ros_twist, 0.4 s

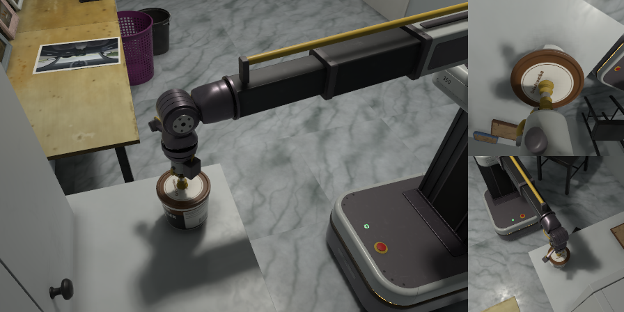R 888 75 97, 5 0 -100, -80 -60 -4, 0. Camera 935 620 709, -20 -69 -70, -96 29 0

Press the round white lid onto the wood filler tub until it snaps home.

twist: {linear: {x: -0.001, y: -0.001, z: -0.039}, angular: {x: -0.01, y: 0.12, z: 0.00}}
gripper: {position: 0.000}
